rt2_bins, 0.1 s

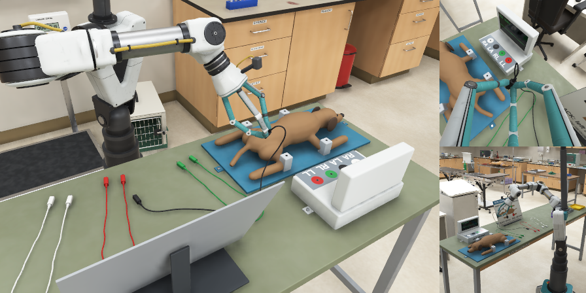R 646 -51 204, 55 24 -80, 4 -96 -26, 5, tips 0 -15 198, 2 5 196, -5 4 198. Base. Camera 987 -772 728, -45 67 -59, 82 57 3

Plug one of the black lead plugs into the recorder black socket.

0 143 144 127 122 114 131 207 128 128 128 128 128 128 128 128 128 128 128 128
